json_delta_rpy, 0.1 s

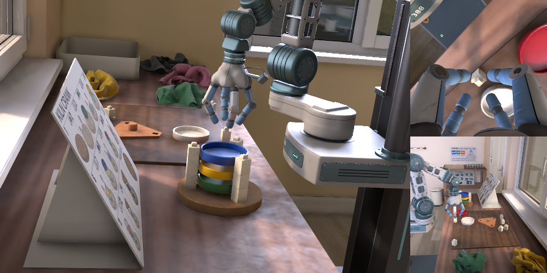R 347 -24 74, 0 0 -100, 100 2 0, 47, tips 0 -33 157, 34 0 157, 0 33 157, -33 0 157. Camera 650 1476 509, -15 -94 -31, -99 13 9

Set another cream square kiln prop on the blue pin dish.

{"arm": {"position": {"x": 0.1, "y": 0.2, "z": -8.1}, "rotation": {"roll": 0.0, "pitch": 0.0, "yaw": 0.4}, "grip": 0.25, "thumb": {"thumb_x": 0.0, "thumb_y": 1.4, "thumb_z": 0.0}, "index": {"index_x": -1.1, "index_y": 0.0, "index_z": 0.0}, "middle": {"middle_x": 0.0, "middle_y": -1.7, "middle_z": -0.1}, "ring": {"ring_x": 1.7, "ring_y": 0.0, "ring_z": -0.1}}}
